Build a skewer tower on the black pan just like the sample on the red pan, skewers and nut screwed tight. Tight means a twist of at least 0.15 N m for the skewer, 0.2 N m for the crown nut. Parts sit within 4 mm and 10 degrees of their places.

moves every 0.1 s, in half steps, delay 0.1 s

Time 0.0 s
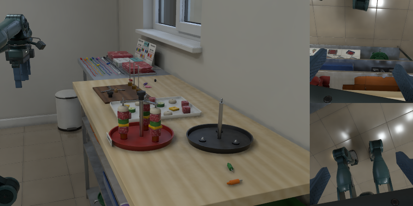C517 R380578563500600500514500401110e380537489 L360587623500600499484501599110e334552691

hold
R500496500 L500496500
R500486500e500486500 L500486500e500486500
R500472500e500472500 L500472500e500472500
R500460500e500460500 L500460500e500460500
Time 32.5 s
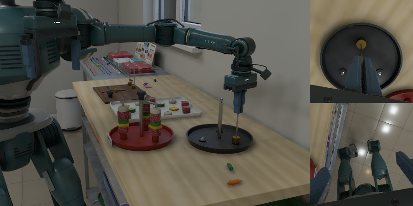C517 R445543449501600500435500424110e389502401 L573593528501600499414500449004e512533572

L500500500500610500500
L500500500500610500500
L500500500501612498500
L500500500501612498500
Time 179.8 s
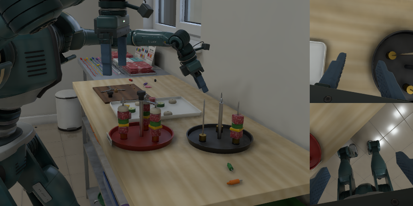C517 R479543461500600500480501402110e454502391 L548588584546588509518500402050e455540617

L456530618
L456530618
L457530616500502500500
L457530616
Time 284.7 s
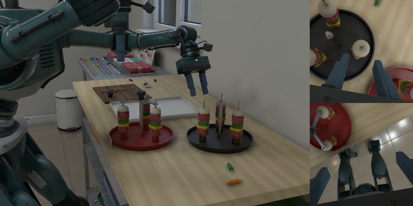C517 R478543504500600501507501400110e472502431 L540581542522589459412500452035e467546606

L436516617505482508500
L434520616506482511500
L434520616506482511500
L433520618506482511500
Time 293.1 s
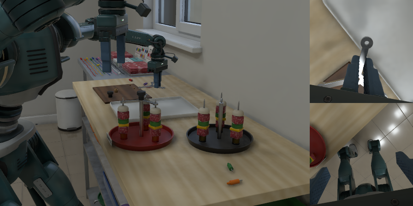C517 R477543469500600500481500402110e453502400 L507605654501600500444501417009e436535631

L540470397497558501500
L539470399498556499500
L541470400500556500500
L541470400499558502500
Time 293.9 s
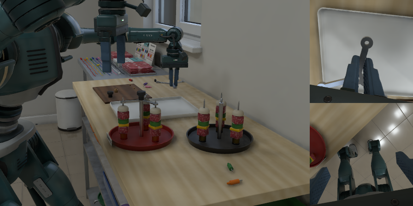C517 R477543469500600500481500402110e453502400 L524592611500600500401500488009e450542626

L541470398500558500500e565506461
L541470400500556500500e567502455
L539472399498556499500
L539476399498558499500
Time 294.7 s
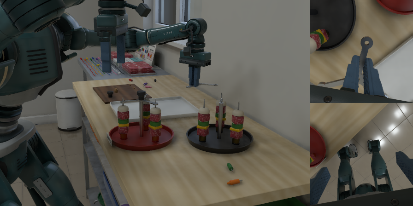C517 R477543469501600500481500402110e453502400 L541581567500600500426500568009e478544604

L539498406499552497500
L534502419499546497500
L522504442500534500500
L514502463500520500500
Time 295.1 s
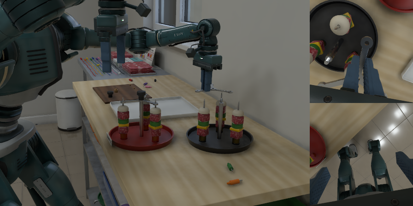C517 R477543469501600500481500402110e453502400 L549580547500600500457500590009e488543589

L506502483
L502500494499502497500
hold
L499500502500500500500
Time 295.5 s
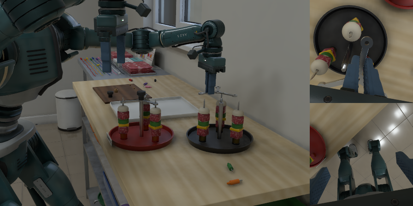C517 R477543469500600500481500402110e453502400 L551581542501600500466501594009e490542584

L500500500
L503500493
L506498483
L510498474
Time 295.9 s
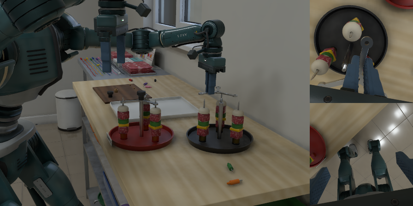C517 R477543469500600500481500402110e453502400 L551581542501600500466501594009e490542584

L513500471
L511506478
L504510491
L501508498498502499500
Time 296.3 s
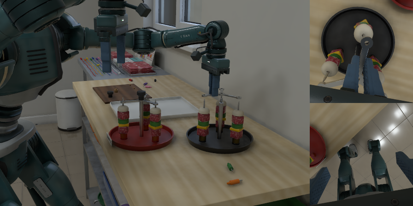C517 R477543469500600500481500402110e453502400 L553581537501600500466501594009e492542578

hold
L500500500500500500500
hold
hold
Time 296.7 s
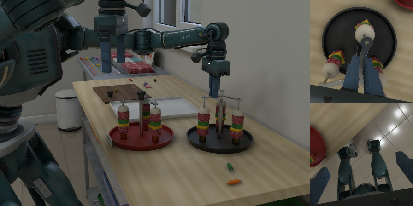C517 R477543469500600500481500402110e453502400 L553582536501600499467501594009e492542578

L501502498
L501508498501500498500
L501512498
L500516500
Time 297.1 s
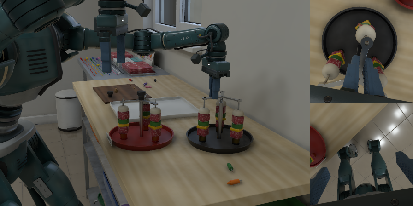C517 R477543469500600500481500402110e453502400 L553583536501600500467501594009e492543578

L500520500
L500526500
L500516500
hold
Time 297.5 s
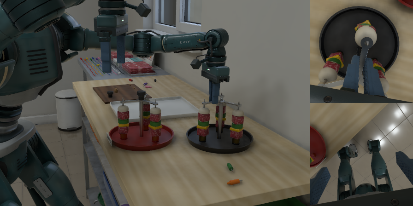C517 R478543469500600500481500402110e453502400 L553588536501600500466501594009e491544578

hold
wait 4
L499498502
hold
hold
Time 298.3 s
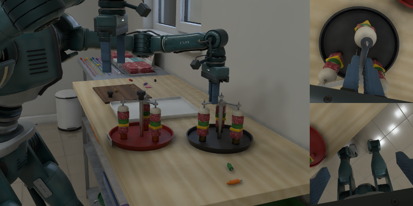C517 R477543469500600500481500402110e453502400 L553588536501600500467501594009e491545579

hold
L500500500500500500515
hold
hold
hold
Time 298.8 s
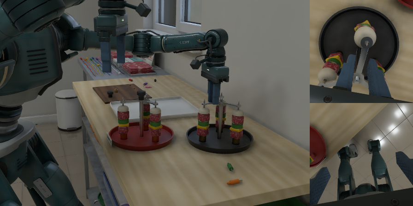C517 R477543469501600500481500402110e453502400 L553587536501600499467501594024e491545579

L500492500
L500476500
L491460512500492500500
L475454531500480500500
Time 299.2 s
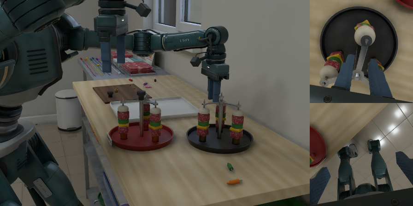C517 R477543469500600500481500402110e453502400 L553584536501600499466501594024e491544579

L454468559500464500522
L433494584500448500500
L421516598500438500500e435508612
L418520601499436502500e423502610
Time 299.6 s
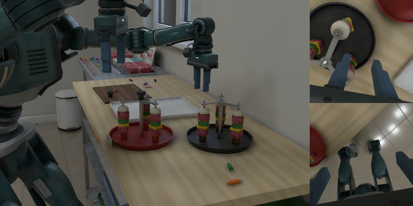C517 R477543469500600500481501402110e453502399 L542580550502600500439501580040e486543593

L416520601499436502500e416496601
L416522601499436502500
L415522602501434503500
L418520601501434503500
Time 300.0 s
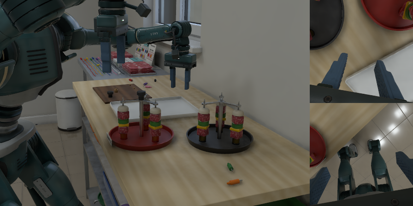C517 R477543469500600500481501402110e453503399 L524584572502600500410501543046e468543615

L418520601499436502500
L418520601499436502500
L418518601499436502500
L419518599500436500500
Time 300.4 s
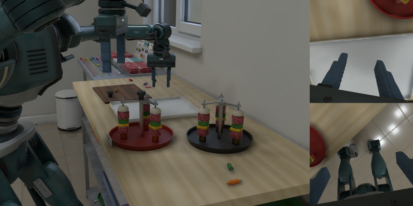C517 R477543469500600500481501402110e453502399 L507588594501600501400501496046e444537629

L419518599500436500500
L419518599500436500500
L419520599499438502500
L418520601499438502500
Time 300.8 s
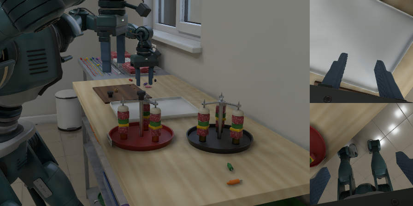C517 R477543469500600500481501402110e453502399 L489592615500600500413501450046e420526633

L418518601502436501500
L419518599502436501500
L419520599500436500500e442480484
L421522600500436500500e452488486
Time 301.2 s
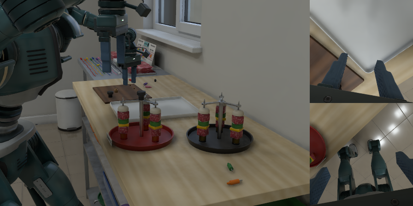C517 R477543469500600500481501402110e453502400 L472597637500600500446500416046e403517630

L422524596500438500500e464494488
L427526590502440501500e473498492
L435528580502444501500
L443532570502450501500
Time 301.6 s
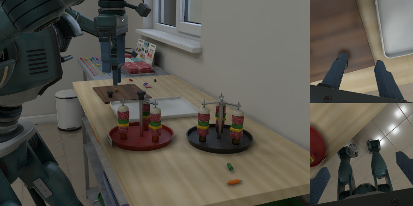C517 R477543469501600500481501402110e453502399 L456602657500600500490500401046e395515628

L458530554503462499500
L474526533503474499500
L487518516500486500500
L496508505
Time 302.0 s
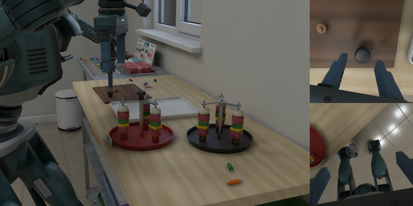C517 R477543469500600500481500402110e453502399 L448608667500600500515500401046e394517628

hold
hold
hold
L501506498500506500500
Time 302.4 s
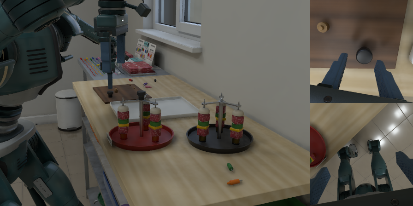C517 R477543469500600500481500402110e453502399 L447609668500600500516500401046e395517628

L500514496500514500500
L500522494498524499500
L501528492498528499500
L500530494501520498500
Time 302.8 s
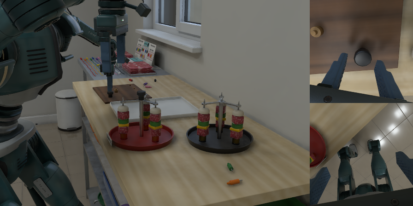C517 R477543469500600500481500402110e453502399 L447612667500600499503499400046e395518629

L499530497500510500500
L500518500
hold
hold
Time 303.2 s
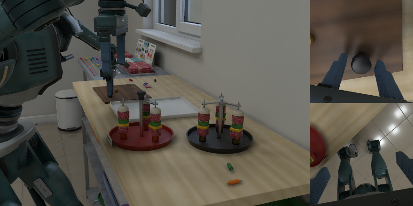C517 R477543469500600500481500402110e453502399 L448617666500600499496499400046e397520630

L498500499501500498460
L500500500500500500460
L500500500500500500460
L500500500500500500467
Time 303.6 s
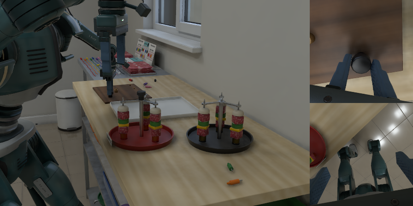C517 R477543469501600500481500402110e453502399 L448617666501600499496499400031e397520629

hold
hold
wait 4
L500484500e489498496
L503466497500498500500e483494494
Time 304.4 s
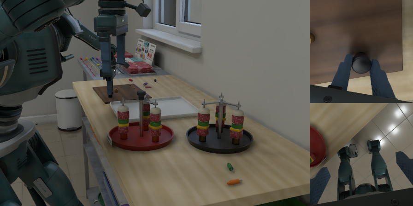C517 R477543469500600500481500402110e453502399 L447617666501600499496499400029e397520629

L515454484500492500500
L533452465500482500500
L556460438500470500500
L577470418500458500500
